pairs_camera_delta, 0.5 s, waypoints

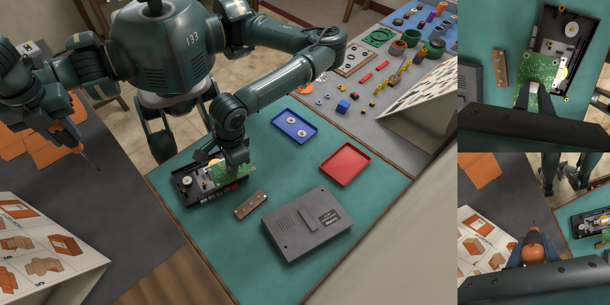R -358 -34 561, 4 54 84, 91 -37 19, 32. L 8 36 685, 5 56 82, -46 -72 52, 17. Base. Camera 676, -5 -56 -83

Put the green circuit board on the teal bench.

R: position x=+0 y=+0 z=+0 grip=-31 | L: position x=+85 y=-67 z=+53 rotation rx=-0.1 ry=+0.8 rz=+0.1 grip=-17 | base forward=+0 left=+0 turn_left=+0.0
